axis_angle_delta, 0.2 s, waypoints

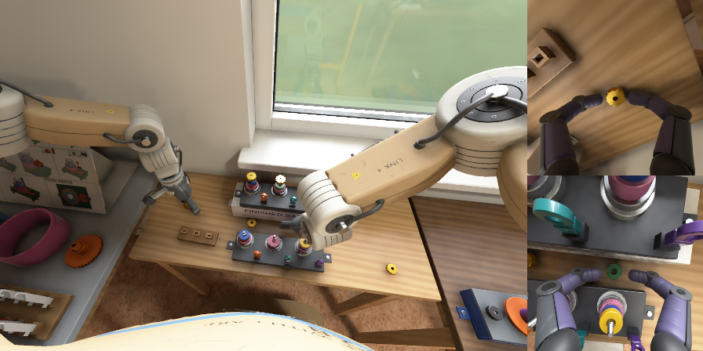R 360 -69 29, 41 3 -91, 7 -100 0, 35, tips 0 -26 130, 0 26 130. L 395 282 4, 0 -1 -100, 58 81 0, 33, tips 0 25 130, 0 -24 131. Base. Camera 100 11 583, 61 8 -79, 12 -99 0

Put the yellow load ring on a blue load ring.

right position: 0.0 0.1 -0.4; rotation: 0.09 0.24 -0.97 0.1; gripper: 3.5; thumb: 0.0 0.0 0.0; index: 0.0 0.0 0.0
left position: 0.0 0.0 0.0; gripper: 3.3; thumb: 0.0 0.0 0.0; index: 0.0 0.0 0.0
base: 0.0 0.0 0.0
